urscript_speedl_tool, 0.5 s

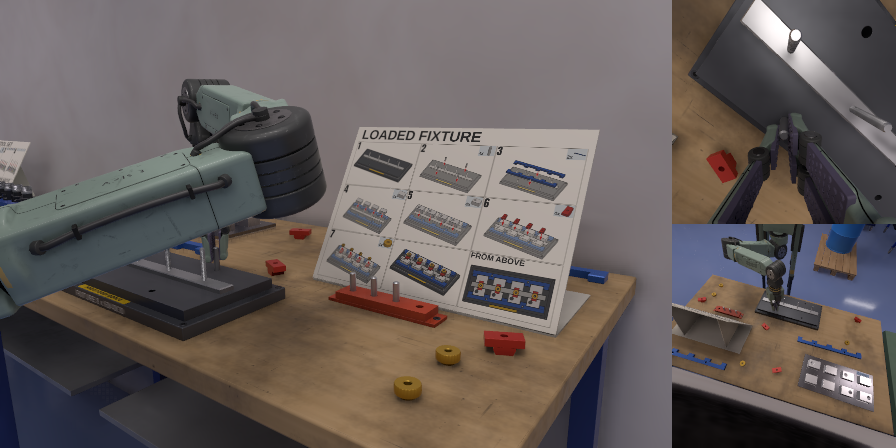R -206 233 864, 0 100 0, -100 0 -5, 9. Base. Camera 1164, 0 22 98, 100 2 0

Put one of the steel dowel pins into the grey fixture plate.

speedl(in_tool([-0.001, 0.000, 0.026, 0.00, 0.00, 0.00]), a=5)
rq_move(255)
set_base([0.000, 0.000, 0.000])
